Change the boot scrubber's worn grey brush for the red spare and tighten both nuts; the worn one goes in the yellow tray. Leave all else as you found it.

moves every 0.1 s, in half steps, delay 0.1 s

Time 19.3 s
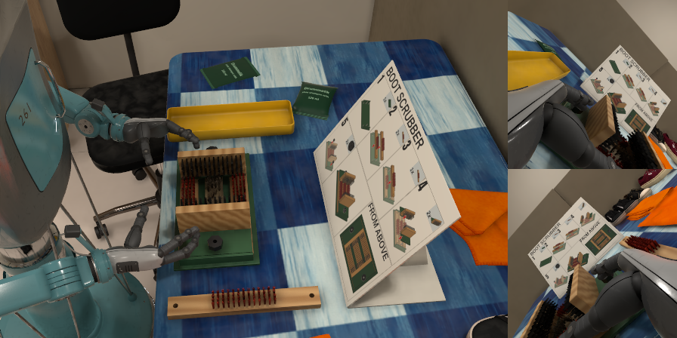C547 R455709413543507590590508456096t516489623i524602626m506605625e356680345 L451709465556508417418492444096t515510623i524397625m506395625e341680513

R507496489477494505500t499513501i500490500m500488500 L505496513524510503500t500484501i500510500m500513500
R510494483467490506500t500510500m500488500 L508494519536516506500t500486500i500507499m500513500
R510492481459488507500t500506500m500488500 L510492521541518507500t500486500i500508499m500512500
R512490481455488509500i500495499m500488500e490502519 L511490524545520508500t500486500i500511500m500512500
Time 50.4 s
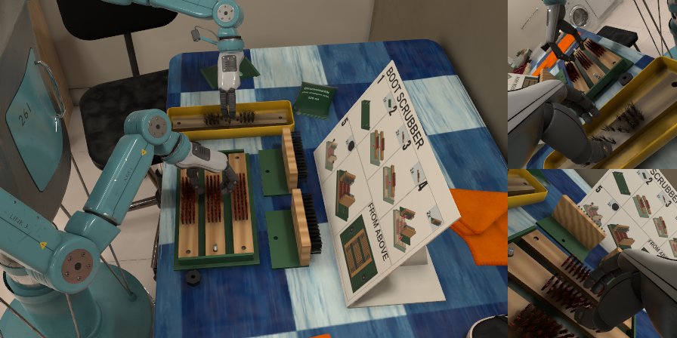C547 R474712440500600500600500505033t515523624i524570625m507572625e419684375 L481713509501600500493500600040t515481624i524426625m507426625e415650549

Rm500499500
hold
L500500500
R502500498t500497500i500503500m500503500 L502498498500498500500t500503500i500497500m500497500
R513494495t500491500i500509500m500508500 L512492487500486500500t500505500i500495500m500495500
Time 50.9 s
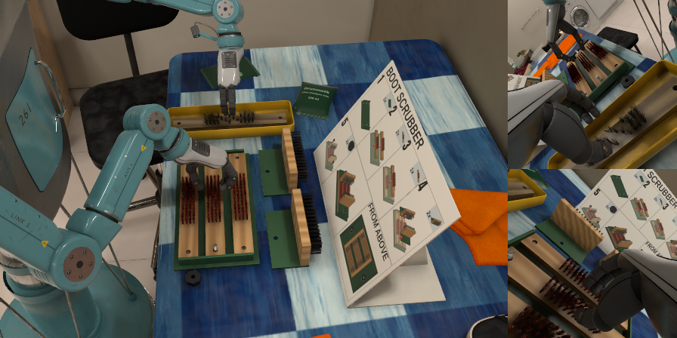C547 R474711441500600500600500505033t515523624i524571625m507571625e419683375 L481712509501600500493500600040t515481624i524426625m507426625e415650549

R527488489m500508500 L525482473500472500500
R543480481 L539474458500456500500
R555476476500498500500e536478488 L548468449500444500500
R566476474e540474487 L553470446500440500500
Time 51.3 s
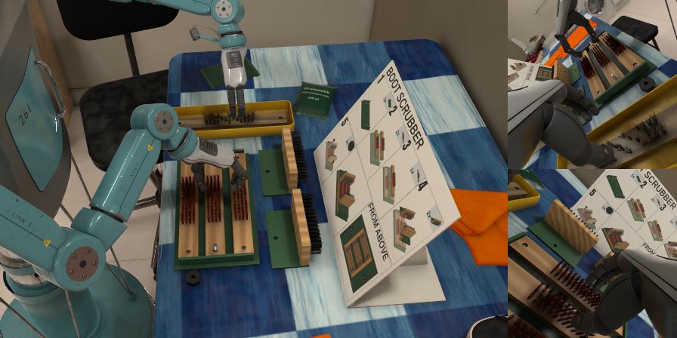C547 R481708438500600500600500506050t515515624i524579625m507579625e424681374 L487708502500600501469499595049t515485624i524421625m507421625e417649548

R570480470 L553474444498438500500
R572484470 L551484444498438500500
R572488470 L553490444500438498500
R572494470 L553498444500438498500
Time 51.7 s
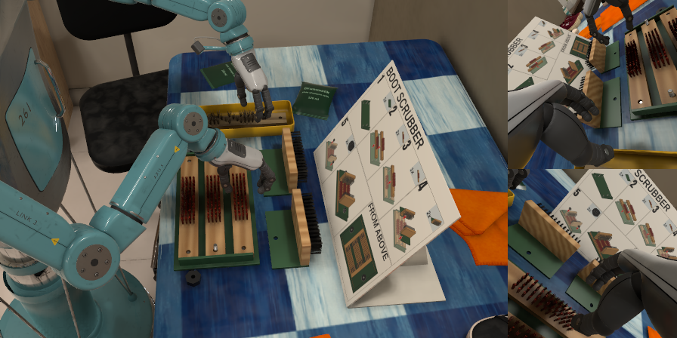C547 R496704432500600500600500506050t515514624i524580625m507579625e432675372 L499703491500600500430500572049t515486624i524421625m507421625e422650543

R574500469500498500500 L553502444500438500500
R574502469 L553506444500438500500
R572504468 L553506444500438498500
R566504474 L551504446500440498500
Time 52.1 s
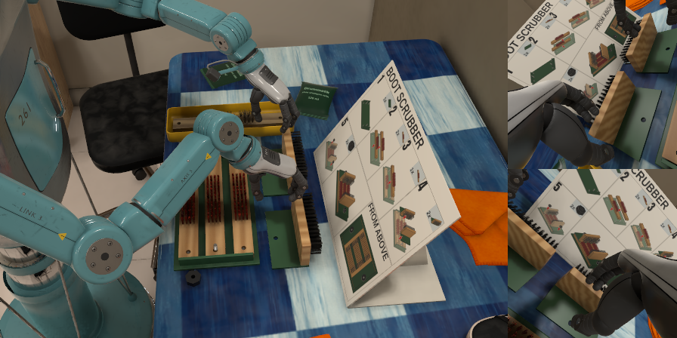C547 R512704425499600499600501507050t515514624i524580625m507579625e438670372 L510704479500600500406500534050t515486624i524421625m507421625e431654529

R557502477 L548504449500442500500
R542502483 L539504460500454500500
R528502487 L525504473502468500500
R513500495 L512504487502482500500
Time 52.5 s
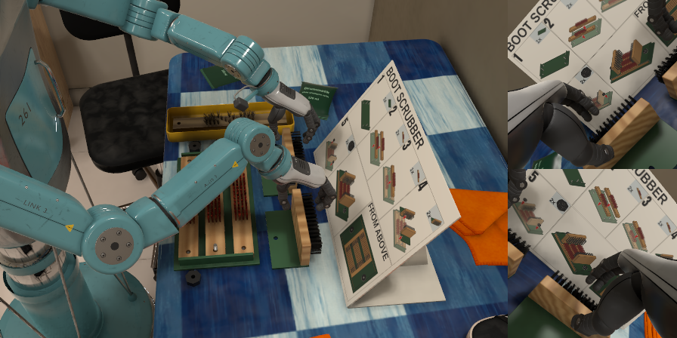C547 R523705420499600500600501507050t515514624i524580625m507579625e442665373 L519704469500600500400500498050t515486624i524421625m507421625e438656513

hold
R500500500
L500500500
R500504500 L500504500
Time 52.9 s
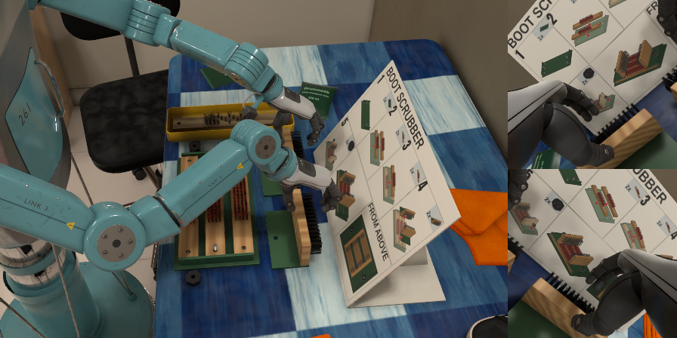C547 R524705420500600500600500507050t515514624i524580625m507579625e442665373 L520705468500600500400500492050t515486624i524421625m507421625e438656512

R500524500500498500500 L500524502e498502502
R498544500500496500500 L498546504500502500500
R498552498 L500552504
R500544500 L500546500
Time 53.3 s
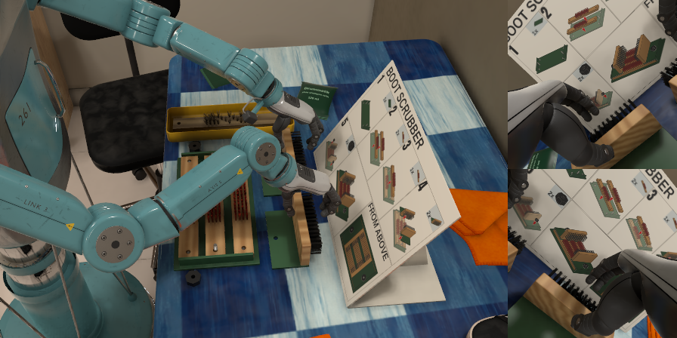C547 R524711420500600500600500509050t515514624i524580625m507579625e441667374 L520711468500600500400500493050t515486624i524421625m507421625e437657511

R500526500 L500526500
L500510500
hold
hold
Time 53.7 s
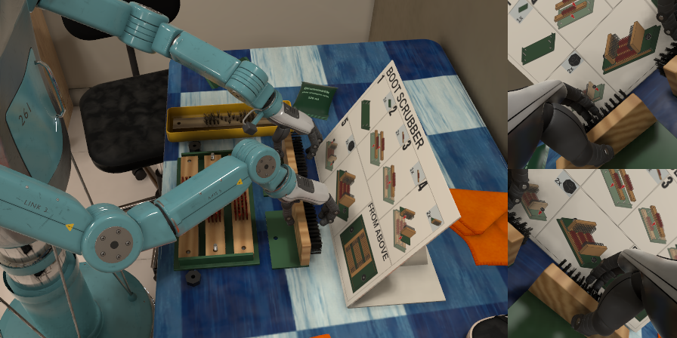C547 R524715420500600500600500509050t515514624i524580625m507579625e441667375 L520716468500600500400500493050t515486624i524421625m507421625e437658509

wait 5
Rt501506500i500495500m500495500 Lt500494500i500505500m500505500
hold
Ri500495500m500495500 Lt500494500i500505500m500505500
Rt500504500i500495500m500495500 Lt500501500i500505500m500505500
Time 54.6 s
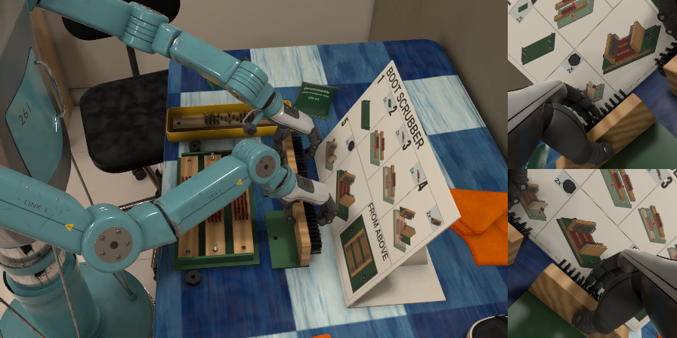C547 R524715420500600500600500509042t515519624i524575625m507575625e441667375 L520716468500600500400500493041t515481624i524425625m507425625e437658510

Rt500498500i500495500m500495500 Li500505500m500505500
Rt500499500i500499500m500499500 Lt500498500i500501500m499500500
Rt500507499i499498499m500498499 Lt501489498i500502499m500501499
Rt501515498i499496499m500496498 Lt501483497i499504499m500503499
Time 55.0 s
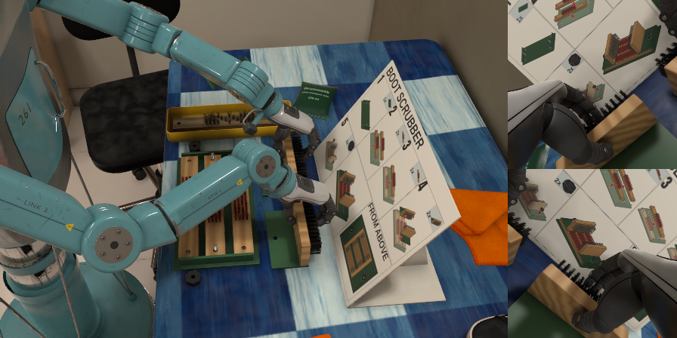C547 R524715420500600500600500509040t515518624i524572626m507572626e441667375 L520716468500600500400500493039t515482624i524428626m506428625e437658510

Rt501517497i499494499m499494498 Lt501483497i499507499m500507498
Ri499493499m499493498 Li499508498m500508497
R502492500t501516497i499491499m500492498 L500492500i499509498
R502478500 L500478500m499508498
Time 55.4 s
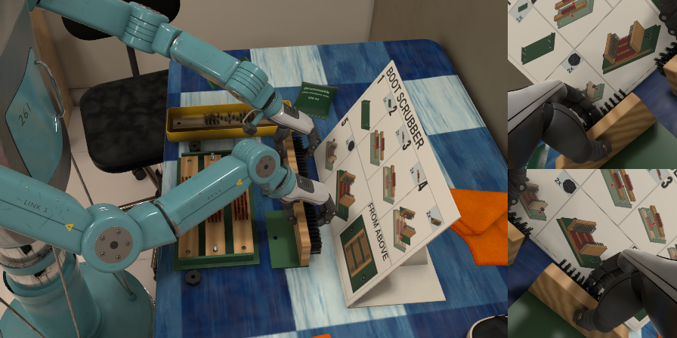C547 R524715420500600500600500509037t515521624i524572625m506572625e441667375 L520716468500600500400500493036t515479624i524428625m507428625e437658510

R500454500m500492498e510490487 L500454500t501484497
R498428500e514484484 L498428500
R484424498502486500500e507488473 L486422498500514498500
R464440496502464500500e494500451 L464440498500536498500
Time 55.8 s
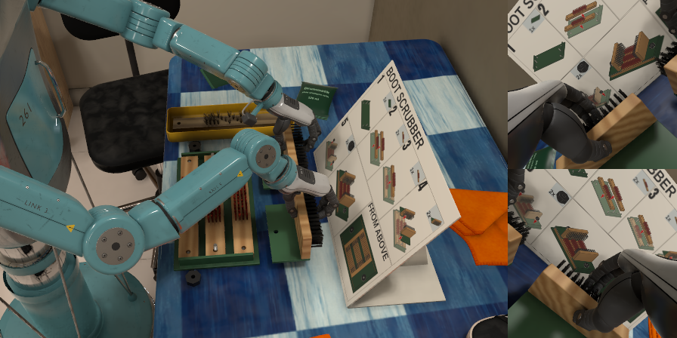C547 R524705420500600500599500510037t515521624i524572626m507572625e442665371 L520705468500600500400500495036t515479624i524428625m506428625e438655514

R446464494500450500500e484510436 L446464499500552500500
R438480493500444498500e480510433 L438480499500558500500
R438490493502442500500 L438488499498558500500
R438492493502440500500 L438492497498560502500
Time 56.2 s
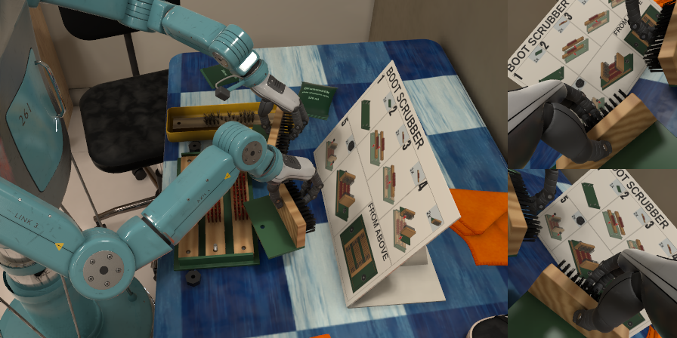C547 R512698419501600501589498545037t515520624i524572626m507572625e438667357 L509698468502600500405502531036t515480624i524428625m506428625e432654528

R438494497502440500500 L438494493498560502500
R437496501502440500500 L439496491498560500500
R437500502502440500500 L439500487498560500500
R437500506502440500500 L440502483498560500500
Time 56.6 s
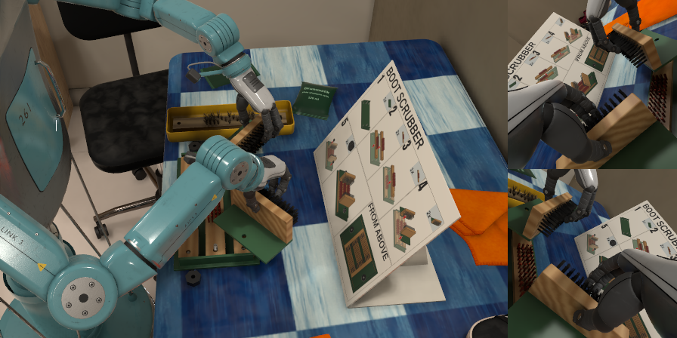C547 R499697418501600502562498578037t515520624i524572626m507572625e435666348 L496697467502600499427502568036t515480624i524428625m506428625e427652536

R436502510502442500500 L440504479498560500500
R438506513502442500500 L438506476498560500500e499492508
R438508515502442500500 L440508477498558500500
R438506515502442502500 L444506477500556500500
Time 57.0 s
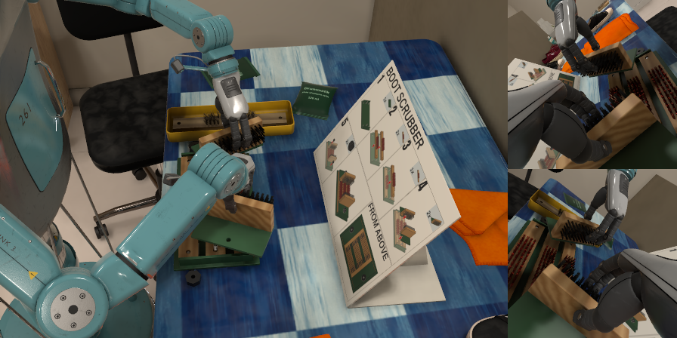C547 R486698420501600504524496597037t515520624i524572626m507572625e434666345 L483698462502600497463504593036t515480624i524428625m506428625e426651539

R450512512502452502500 L452512480500548500500
R469522508500468500500 L469520486500532500500
R483522504500484500500 L483522492500516502500
R492510503 L493512495
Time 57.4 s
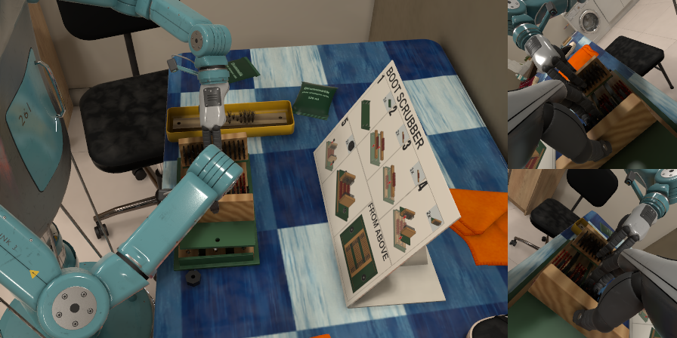C547 R477702422500600504494496600037t515520624i524572626m507572625e434666346 L474702459501600496492504600036t515480624i524428625m506428625e427653537

hold
hold
hold
R500504502498500502500 L500502500
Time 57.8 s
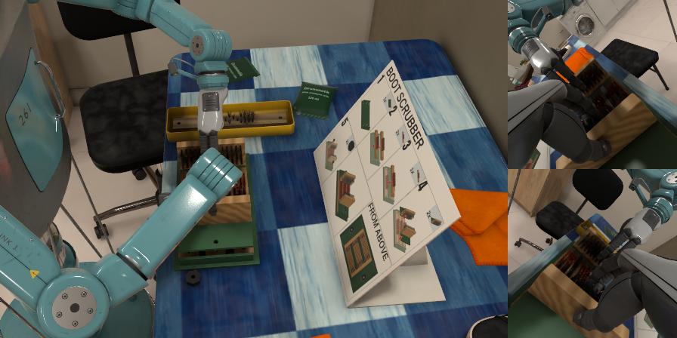C547 R476702423500600504493495600037t515520624i524572626m507572625e434667346 L474703458500600496493504600036t515480624i524428625m506428625e427653536

R500510504498498504500 L498508500498502500500
R500510504 L498510500
R500510500 L500508500
R498508500 L500506500
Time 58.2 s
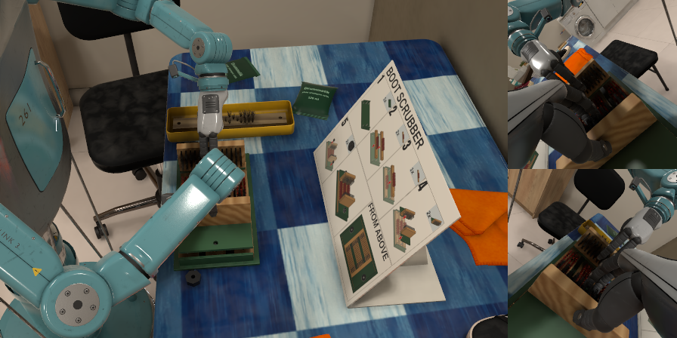C547 R476704423498600504492496600037t515520624i524572626m507572625e434667347 L474705458500600495494505600036t515480624i524428625m506428625e426654536

R498508500 L500506500
L500504500
hold
hold
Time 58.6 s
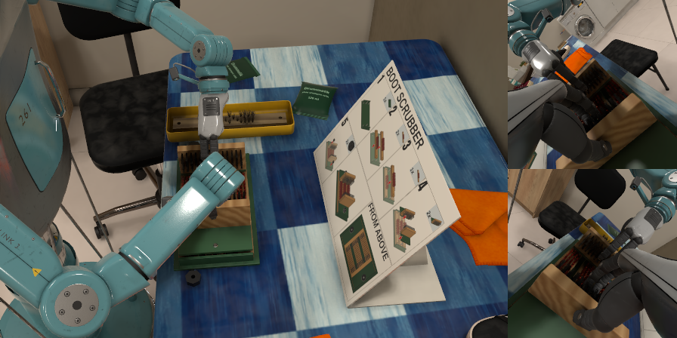C547 R476706423498600503492496600037t515520624i524572626m507572625e434667347 L474706458500600495494505600036t515480624i524428625m506428625e426655536

hold
R500502500 L498502500
R500508500498502500500 L498506500502500500500
R500510502 L498508498504500500500
R500506502498500500500 L500506498
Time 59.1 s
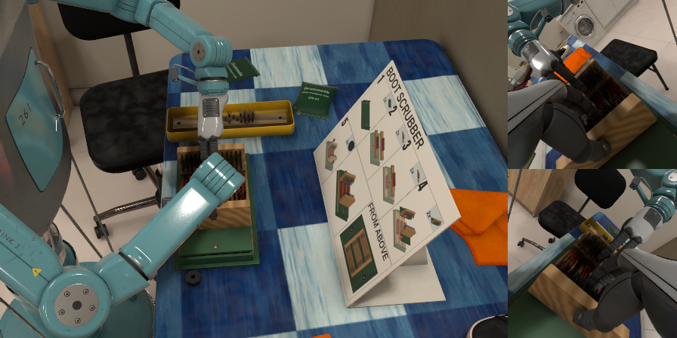C547 R476707423498600503493497600037t515520624i524572626m507572625e433668347 L473707458500600496494504600036t515480624i524428625m506428625e426655535

R500504502496500500500 L500504498502500500500
R498502502 L498504498502500498500
R498504502498500500500 L498504498504500498500
R500506502498500500500 L500506498504500500500
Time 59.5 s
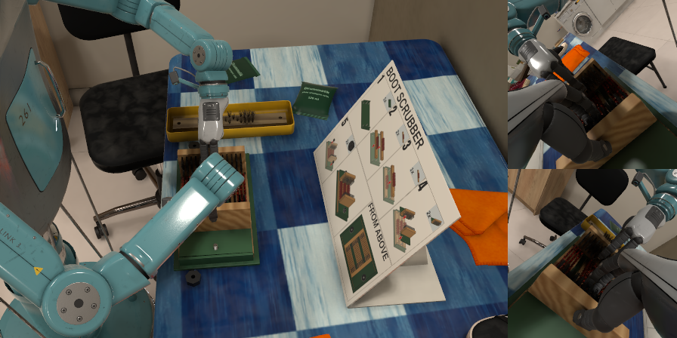C547 R476709424498600501493499600037t515520624i524572626m507572625e434668348 L473709458501600498494502600036t515480624i524428625m506428625e426655535

R502504502498500500500
Lt500484496m500507498
hold
hold
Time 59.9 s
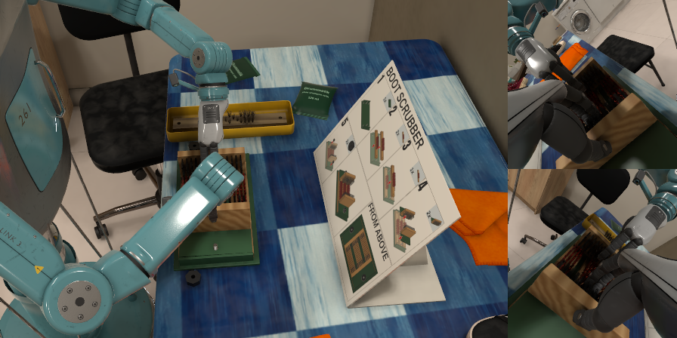C547 R476709424498600500493500600037t515520624i524572626m507572625e434668349 L473709457501600499494501600037t515480624i524428625m506428625e427655534

R500502500t500508499i500496499m500496499 L500500500t500492498i500504499m500504499
Rt501500500i500499500m500499500 Lt500500501i500500501m499500500
Rt500499500i500501500m500501500 Lt500501500i500499500m500499500
Rt500499500i500502500m500502500 Lt500501500i500498500m500498500
Rt500499500i500503500m500503500 L500502500t500501500i500498500m500498500
Rt500498500i500503500m500503500 Lt500502500i500497500m500497500
Rt500497500i500503500m500503500 Li500498500m500498500
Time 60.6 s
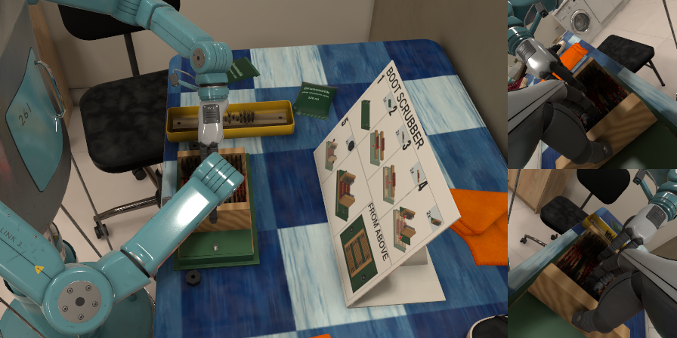C547 R476709424498600500493500600043t515518625i524575626m507575626e434668349 L473710457501600499494501600042t515482625i524425626m506425625e427655534

R500500500t500498500i500503500
Ri500501500
Rt500501500
R500488500 L500486500m501499500
R500464500 L500460500
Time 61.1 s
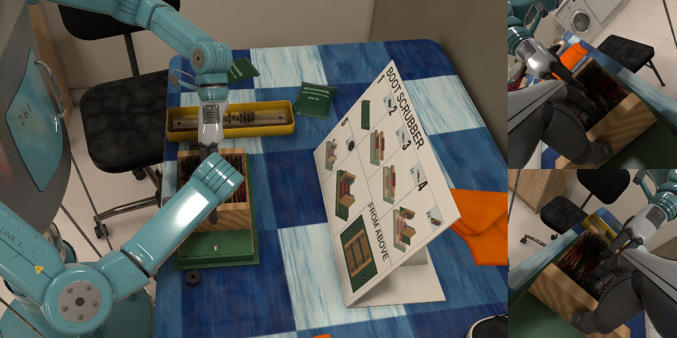C547 R476709424498600500493500600046t515516625i524577626m507577626e434668349 L473709457500600499494501600045t515483624i524424626m506424625e427655534

R499450490500508500500 L499448510500490500500
R495452471500524500500 L492452529500474500500
R494466453500538500500 L486470549500458500500
R491486441498548500500 L481488560500446500500
